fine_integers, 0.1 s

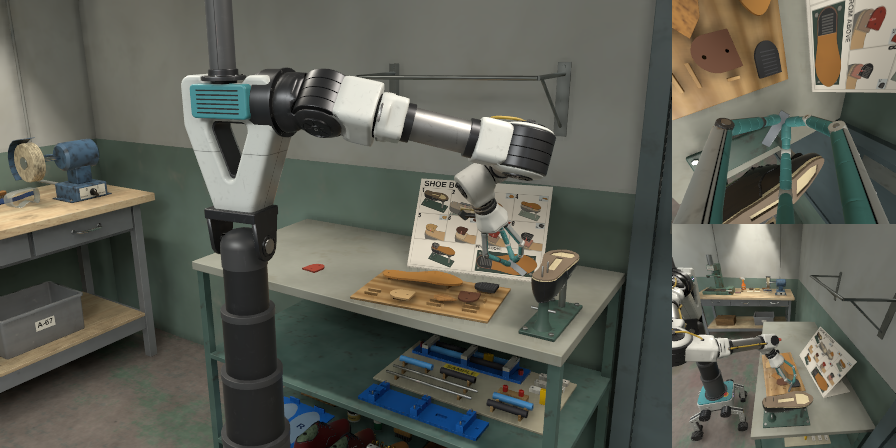R 582 -462 931, 52 -24 -82, 57 -62 54, 5, tips 0 -12 199, 5 6 198, -3 6 199. Base. Camera -1046 -797 1501, 85 45 -27, 46 -88 -3
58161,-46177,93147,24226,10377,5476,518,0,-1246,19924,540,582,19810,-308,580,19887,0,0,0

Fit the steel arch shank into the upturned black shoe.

57927,-46538,96821,24695,7980,6678,0,0,105,19425,-577,-352,19218,955,-556,19193,-1,-3,0
